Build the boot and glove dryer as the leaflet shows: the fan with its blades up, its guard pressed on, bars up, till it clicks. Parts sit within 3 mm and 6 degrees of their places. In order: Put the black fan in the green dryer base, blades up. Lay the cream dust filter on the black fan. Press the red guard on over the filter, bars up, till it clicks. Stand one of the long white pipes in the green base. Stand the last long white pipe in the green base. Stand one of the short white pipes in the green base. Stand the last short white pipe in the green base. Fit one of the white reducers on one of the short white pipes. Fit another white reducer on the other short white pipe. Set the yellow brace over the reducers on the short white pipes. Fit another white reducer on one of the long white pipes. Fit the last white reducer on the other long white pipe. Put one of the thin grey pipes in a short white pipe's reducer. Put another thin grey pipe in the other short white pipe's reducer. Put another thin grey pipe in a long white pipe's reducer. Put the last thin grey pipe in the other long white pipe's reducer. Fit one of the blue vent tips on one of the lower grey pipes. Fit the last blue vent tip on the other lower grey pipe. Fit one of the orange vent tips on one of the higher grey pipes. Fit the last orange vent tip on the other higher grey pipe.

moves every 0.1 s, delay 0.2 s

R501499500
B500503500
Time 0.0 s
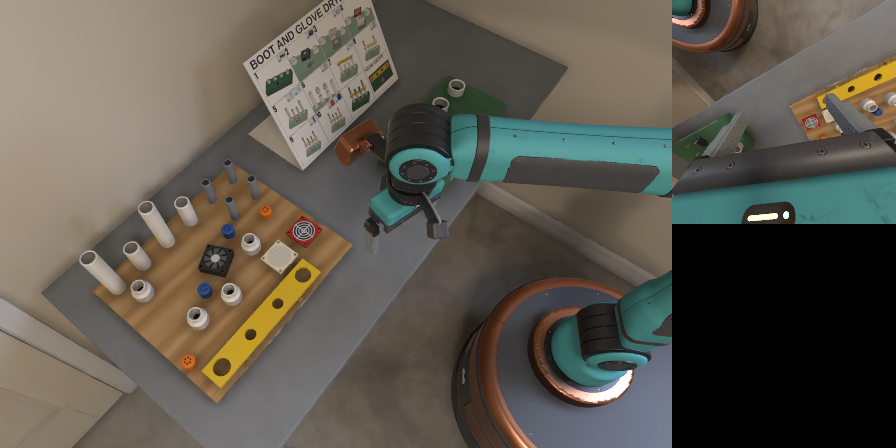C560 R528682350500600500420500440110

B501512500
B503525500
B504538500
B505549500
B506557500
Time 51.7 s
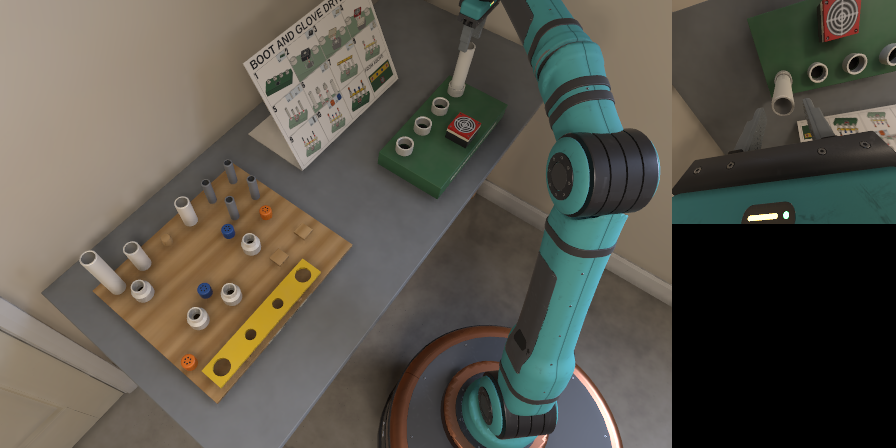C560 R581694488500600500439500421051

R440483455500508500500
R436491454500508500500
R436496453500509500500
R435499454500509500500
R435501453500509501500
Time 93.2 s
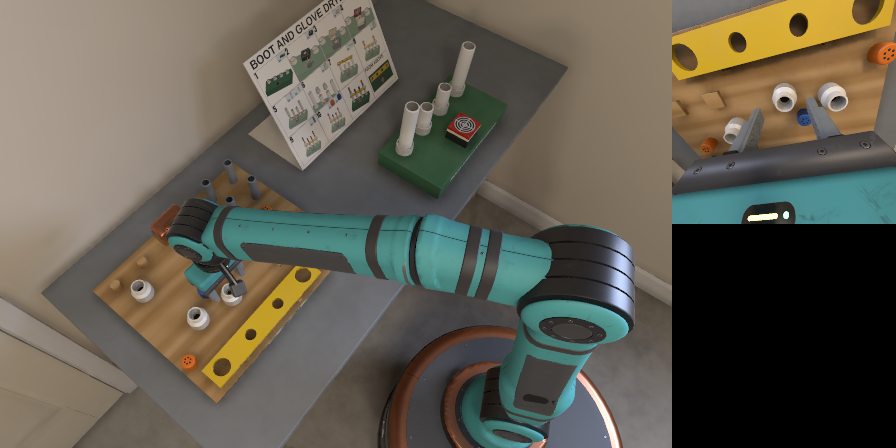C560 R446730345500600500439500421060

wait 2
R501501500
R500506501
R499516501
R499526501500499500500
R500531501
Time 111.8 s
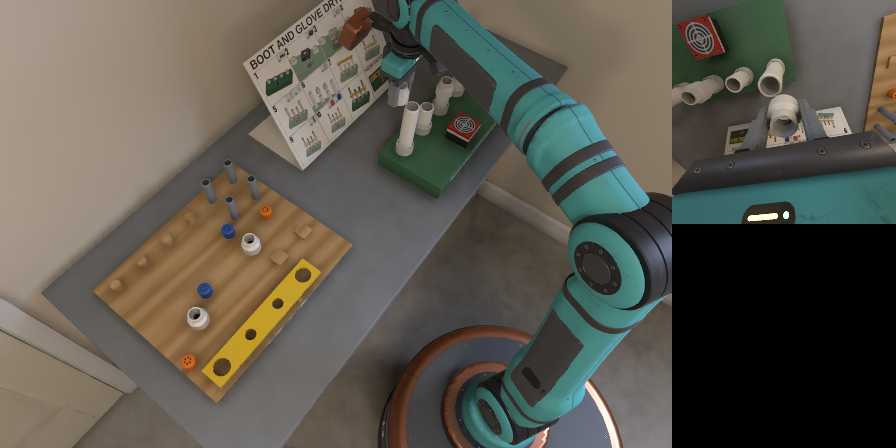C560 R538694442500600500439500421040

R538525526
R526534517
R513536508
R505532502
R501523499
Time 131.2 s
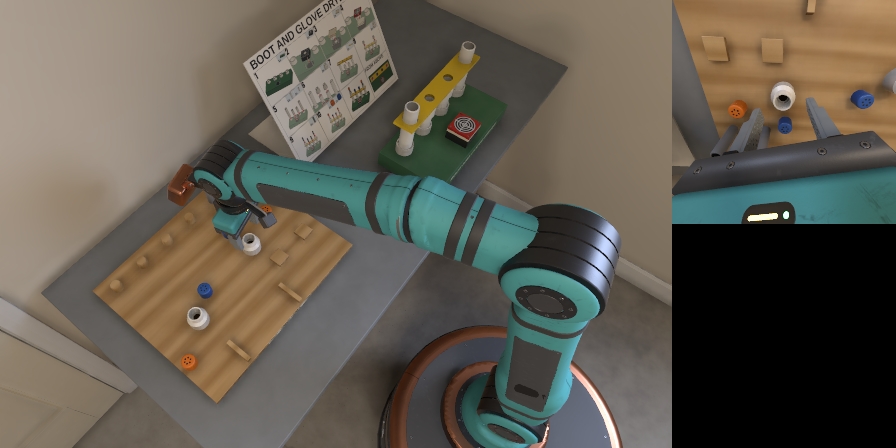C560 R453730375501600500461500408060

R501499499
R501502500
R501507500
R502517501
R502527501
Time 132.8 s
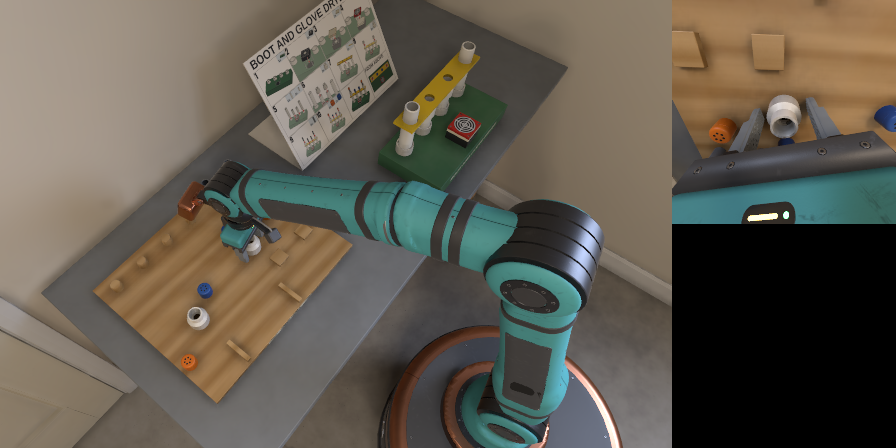C560 R453745375500600500461500408060

hold
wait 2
R501498500500500501491
R501496500
R502491500
R503484501500500500500
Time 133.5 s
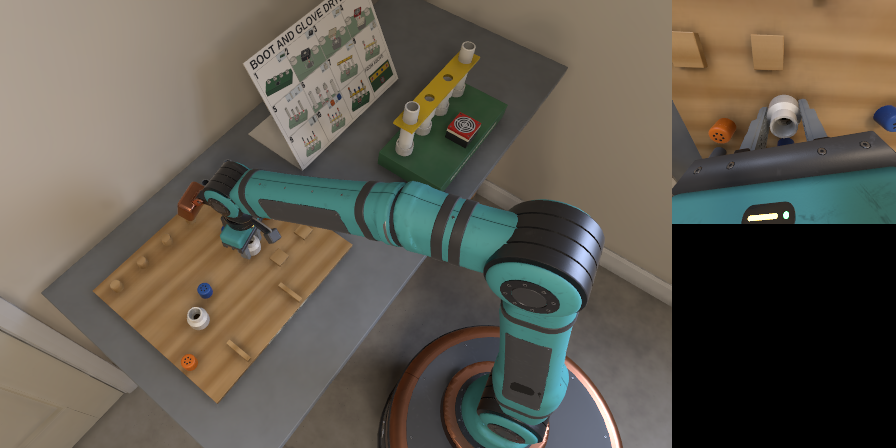C560 R453745375500600500461500408040

R506471504
R511459509
R521451518500501500500
R530449526500502500500
R539452534500503500500
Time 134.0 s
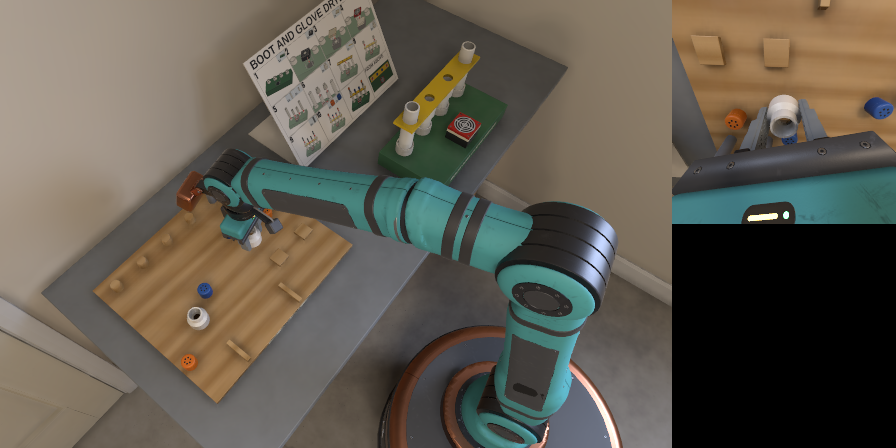C560 R455735377500600500461500408040

R544458538
R548463541500503500500
R550468542
R551472544500503499500
R551475545501503499500
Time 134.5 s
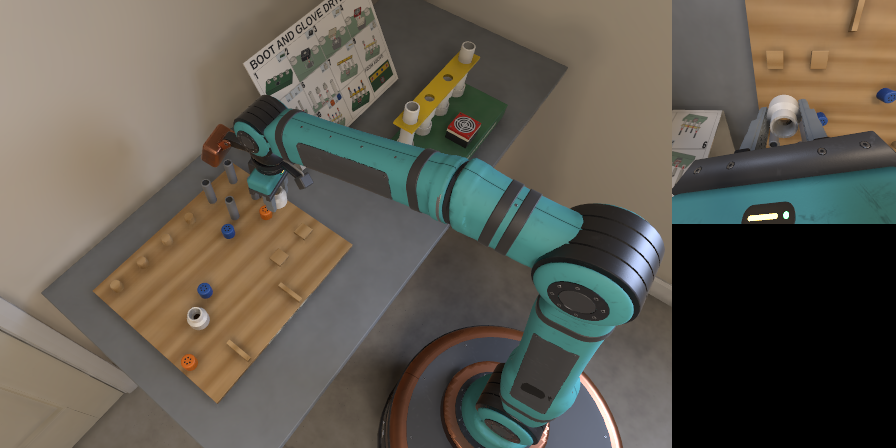C560 R472717391499600499458499409040

R552478545501503499500
R552479545501503500500
R553479545501503500500
R553479546500503500500
R553480546500503499500
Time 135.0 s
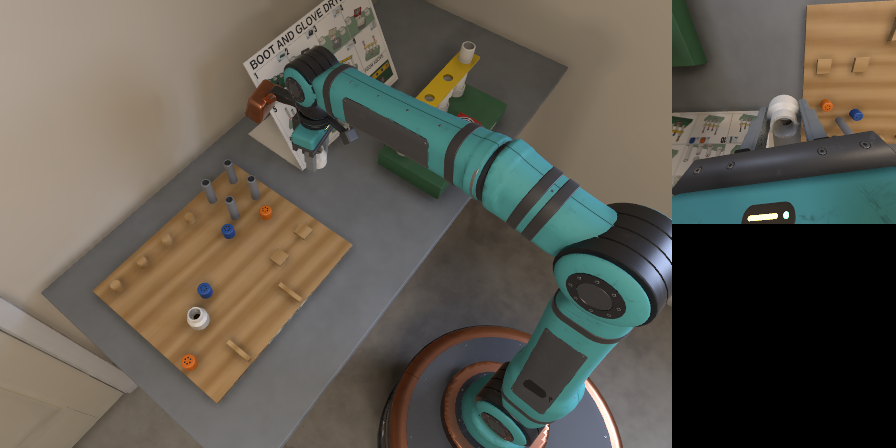C560 R493707410499600500454499411040

R553481546500503499500
R553481546501503499500
R553480546501503499500
R553480546501503500500
R552480546501503500500
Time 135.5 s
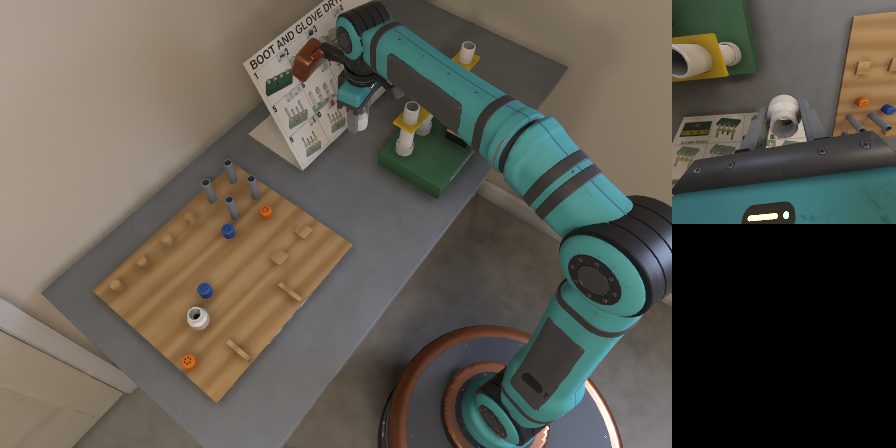C560 R516699430499600499450499413040

R552481546500503500500
R552481545500503499500
R552481545500503499500
R552480545501503499500
R552481546501503499500
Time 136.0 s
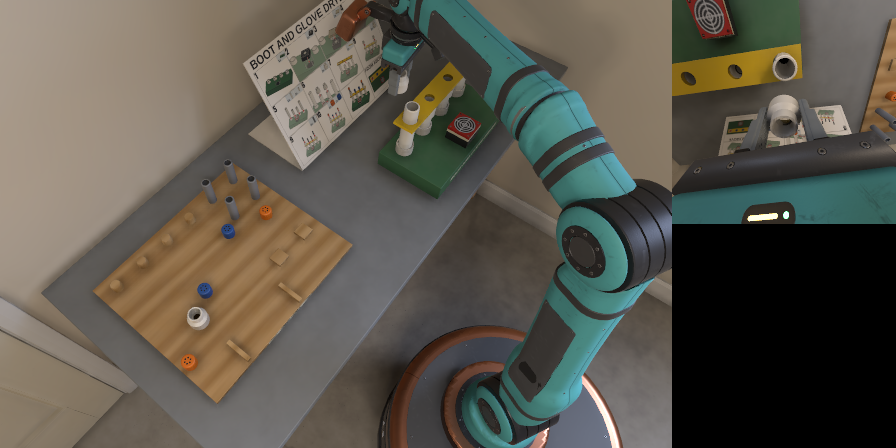C560 R538691449499600499446499416040

R552482546501503499500
R552485546500503499500
R553487545500503500500
R553491545500503500500
R551497544501503500500
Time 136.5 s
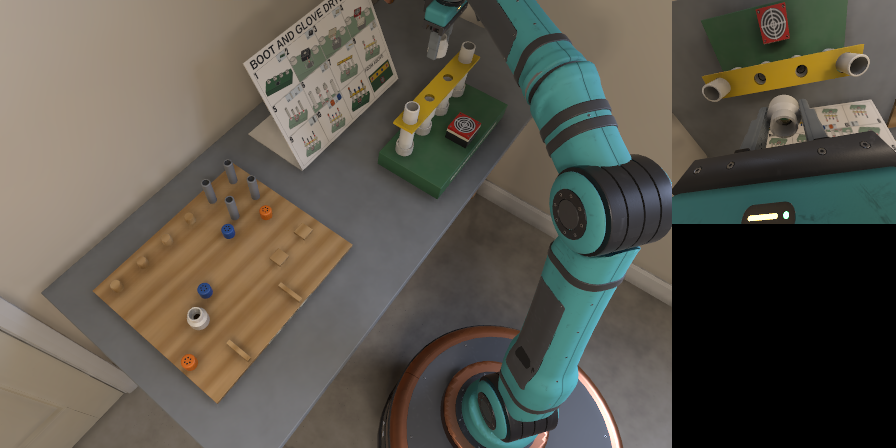C560 R560684469500600500442499418040

R545505540501502499500
R537514532501502499500
R526520521
R516523512
R507519505
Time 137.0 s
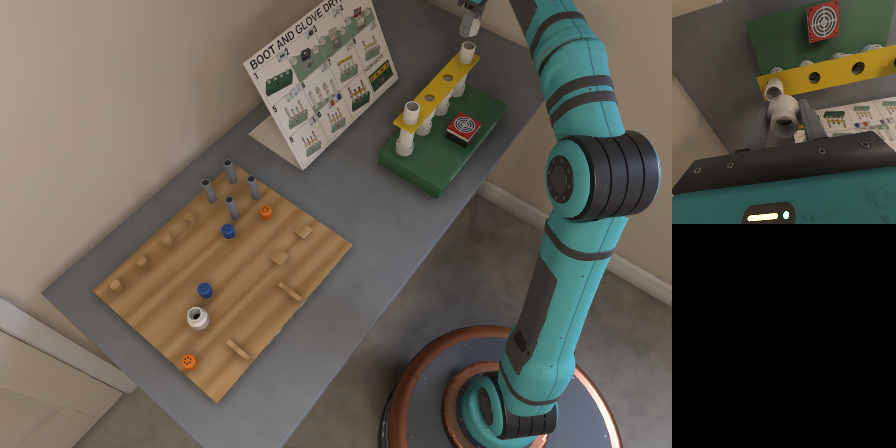C560 R580686486499600500439500420040

R502514501
hold
hold
hold
hold
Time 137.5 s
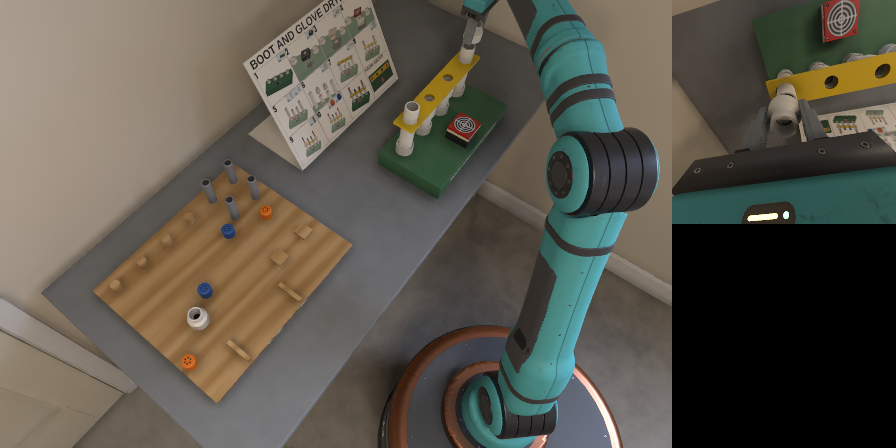C560 R582693489500600500439500421040

R499501498
R499505497
R498511497
R499515497
R499517498
R500517498
R500515499
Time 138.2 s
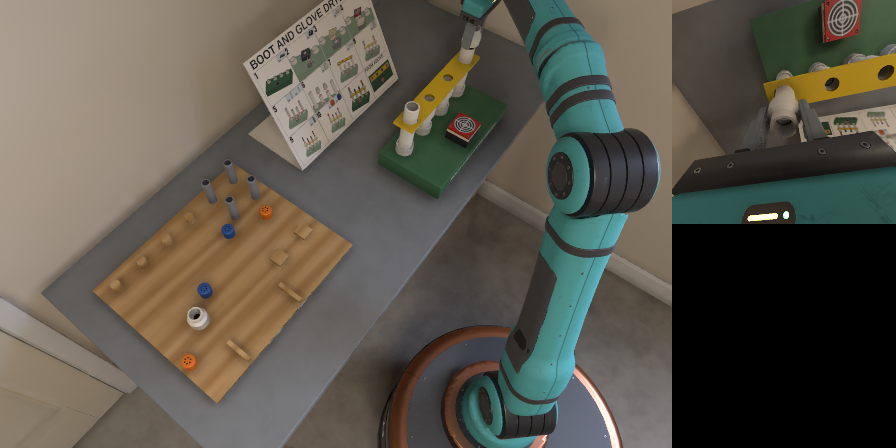C560 R582696488500600500439500421040

R500512499
R500508499
hold
hold
R500500499500500500519
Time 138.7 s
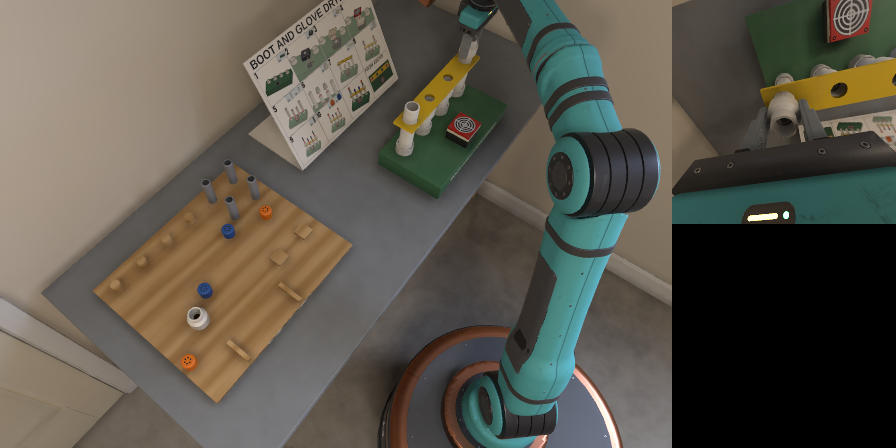C560 R582703488500600500439500421040

hold
hold
hold
hold
R499494499
R499489499
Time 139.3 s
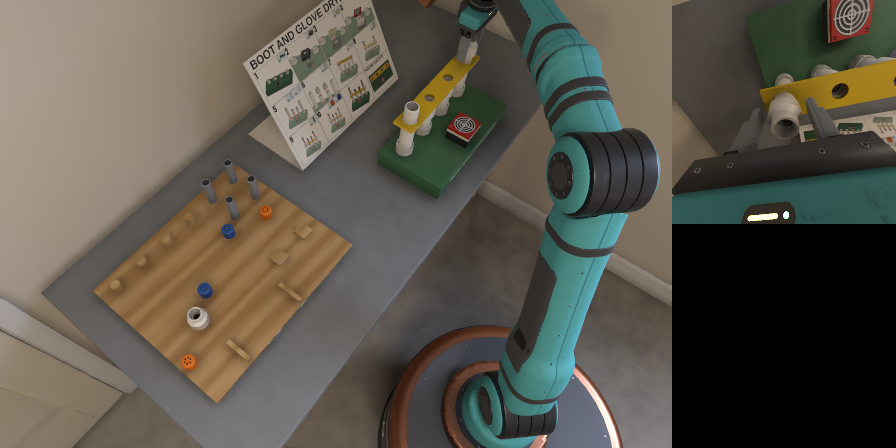C560 R582703488500600500439500421059

R499477498
R499464497
R494457491
R485457484
R473467471
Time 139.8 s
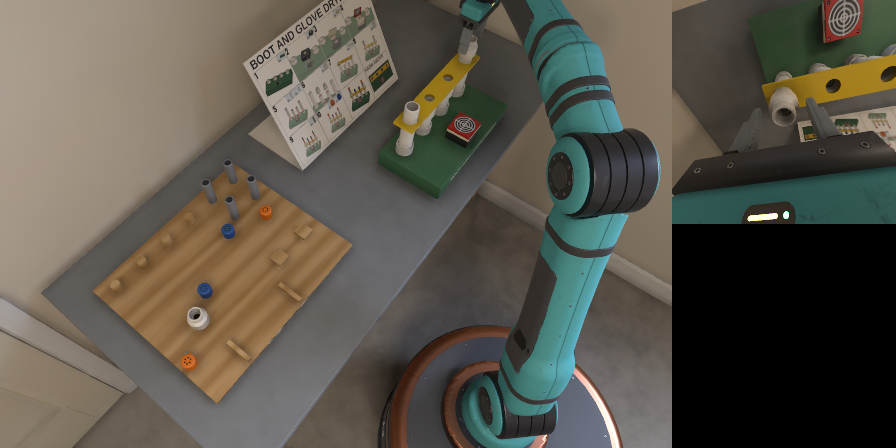C560 R582697488500600500439500421059

R462478460
R455492451
R451502449
R451508448
R452511449
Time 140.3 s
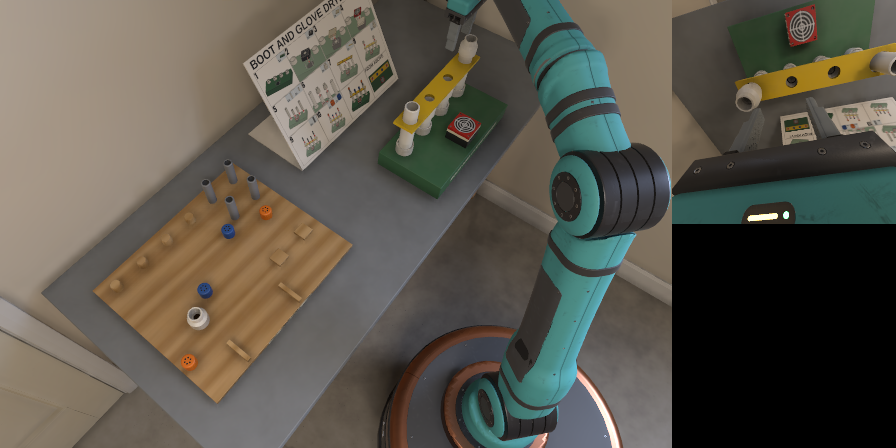C560 R569685474500600500439500421059

R452511448
R452512449
R451511449
R451512449
R451512449
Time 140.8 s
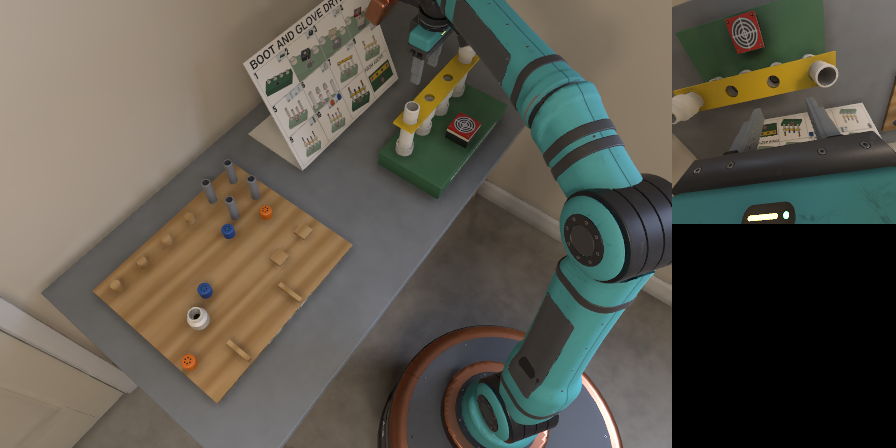C560 R548690453500600500439500421059

R452511448
R452511449
R452511449
R452512449
R452512449
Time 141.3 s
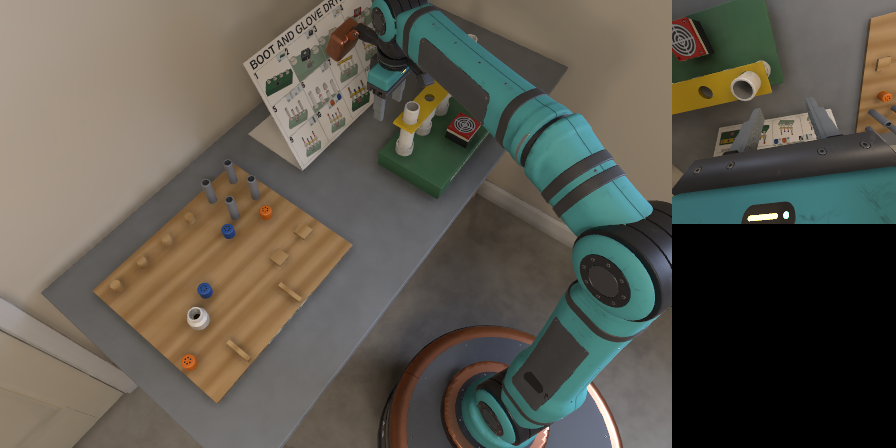C560 R527696432500600500439501421059

R452511449
R452512449
R452512449
R452512449
R452512450
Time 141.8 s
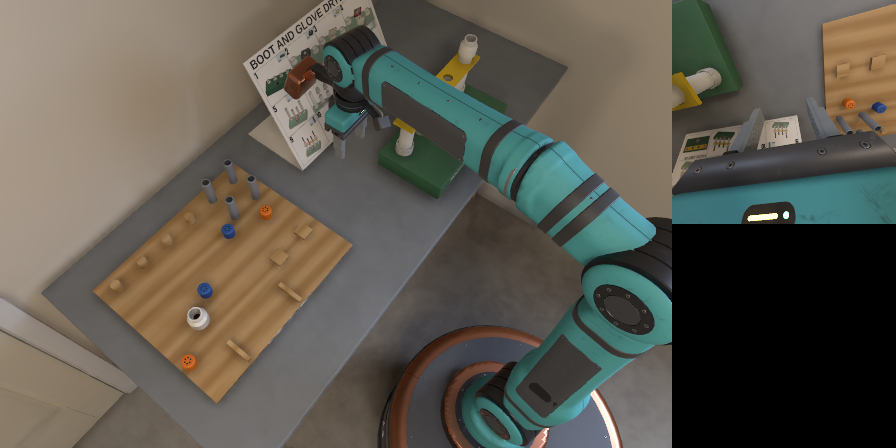C560 R507701411500600500439501421059

R452512450
R452512450
R452511449
R452511449
R452512449
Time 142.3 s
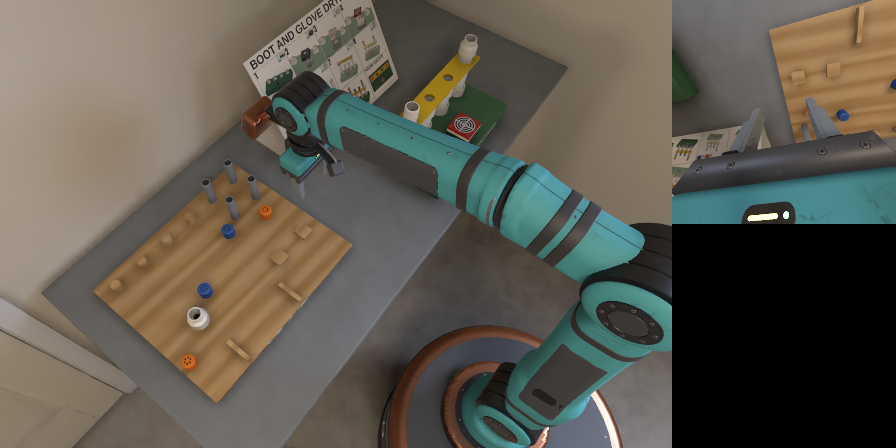C560 R486707390500600501439501421059

R452512450
R452512450
R452512450
R452512450
R452513450
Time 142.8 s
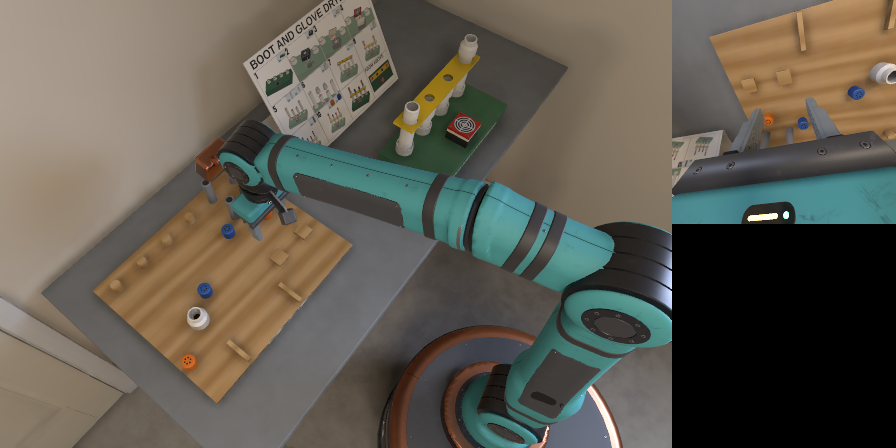C560 R466713368500600501439501421059

R452514451
R453515451
R453516452
R457516455
R462517460
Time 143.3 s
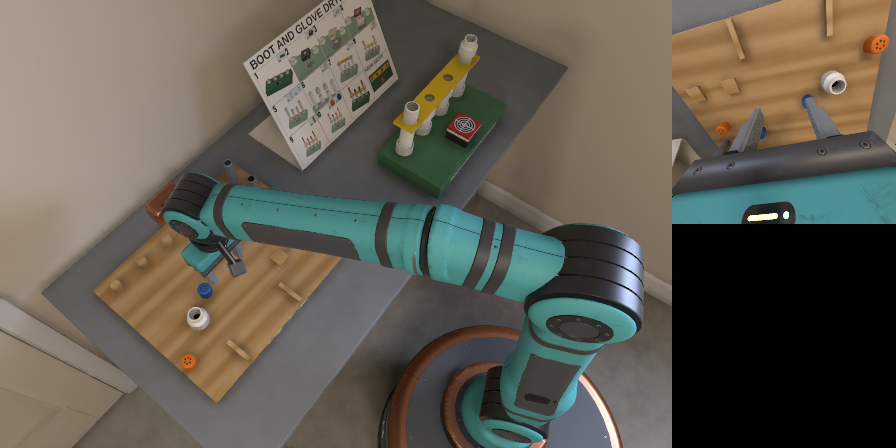C560 R445719347500600501439501421059

R469517468
R477517476
R486516484
R494512492
R499508497
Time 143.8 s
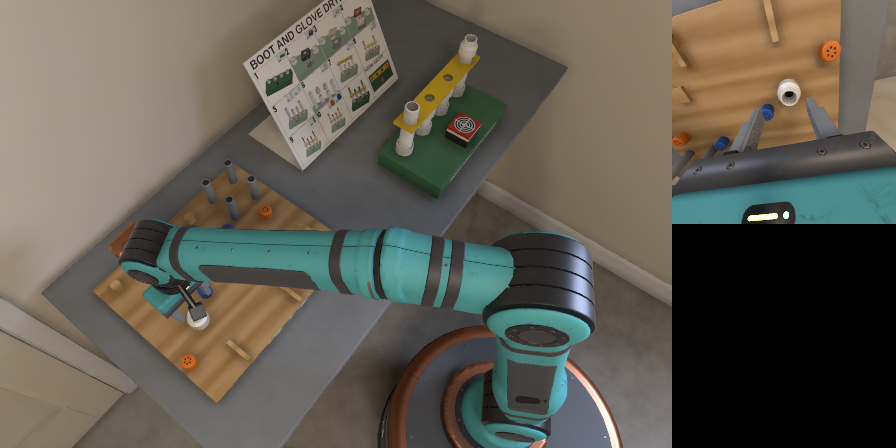C560 R430727333500600501439501421059

hold
hold
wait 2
R501502500
R502507501
R502517501
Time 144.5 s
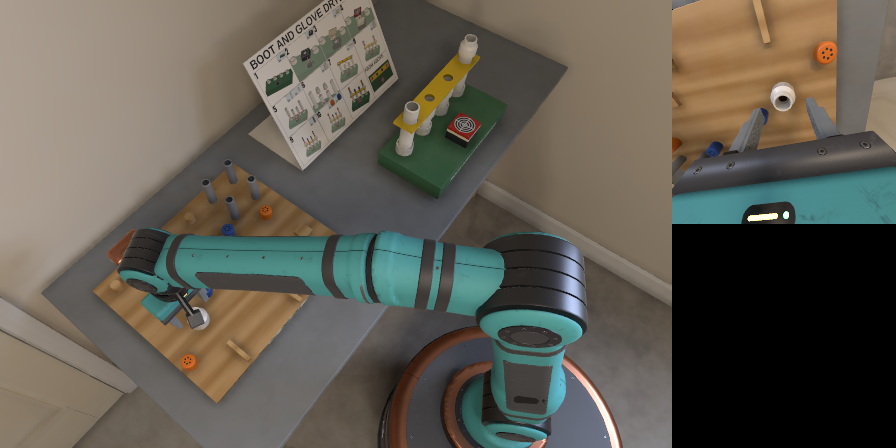C560 R429730331500600500439500421059

R502526501
R501530500
R501530500
R501523500
R502515500
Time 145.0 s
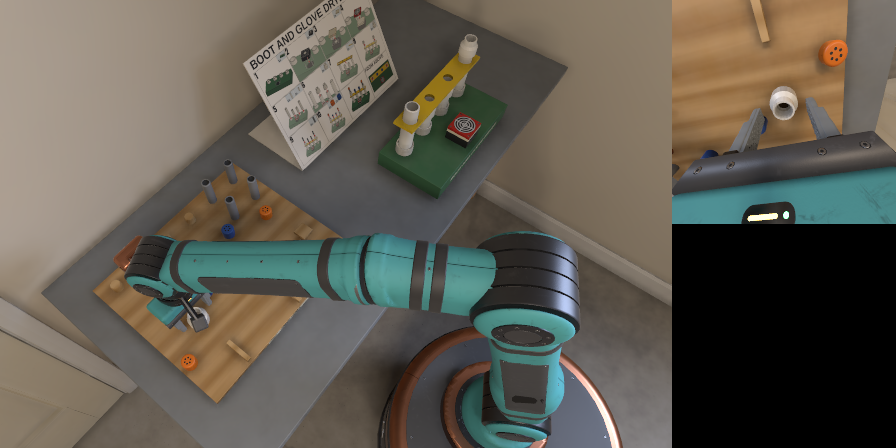C560 R430738332500600500439500421059

R501508500
hold
R501500500
hold
hold
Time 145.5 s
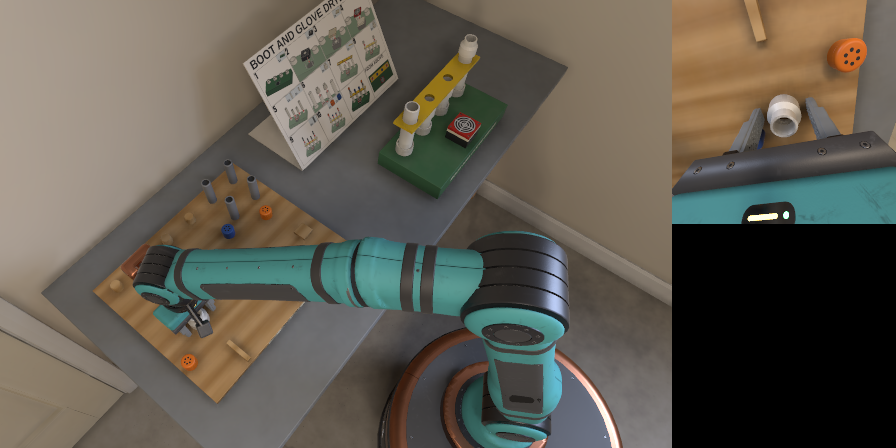C560 R430745332500600500439500421059

R501498500499500500475
hold
hold
hold
hold
hold
